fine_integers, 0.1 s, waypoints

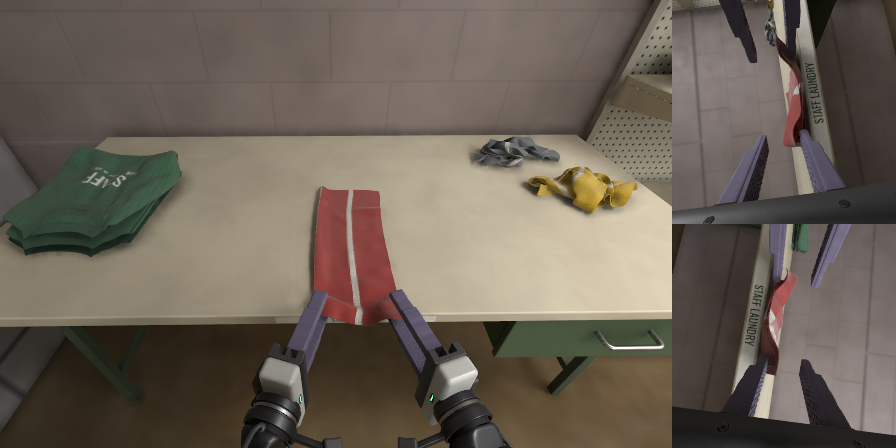R 495 -106 859, 95 32 -4, 4 0 100, 44. L 493 28 859, 96 -29 -4, -5 0 -100, 44. Base. Head 0 40. Camera 155 0 1334, 77 0 -64, 0 -100 0
49491,-10558,85875,10673,14755,14338,4415,49341,2825,85909,-10973,14536,-14039,4408,0,0,0,1,6983

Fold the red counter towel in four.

49891,-10558,85875,10672,14754,14333,4406,49741,2825,85709,-10902,14458,-14079,4373,-46,0,0,1,6966
